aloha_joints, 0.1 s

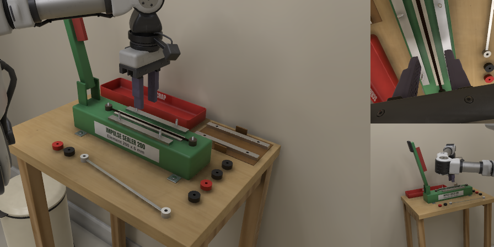R joints -62 95 82 110 83 96 51, 704 52 130, 0 0 -100, -99 16 0, 36. Torso joints 597. Base. Camera 76 -327 487, 79 36 -49, 43 -90 5
[-1.074, 1.650, 1.428, 1.912, 1.446, 1.677, 0.883, 0.33, 0.597, 0.000, 0.000, 0.000]

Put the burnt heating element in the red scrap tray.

[-1.064, 1.651, 1.429, 1.905, 1.450, 1.674, 0.882, 0.33, 0.597, 0.000, 0.000, 0.000]
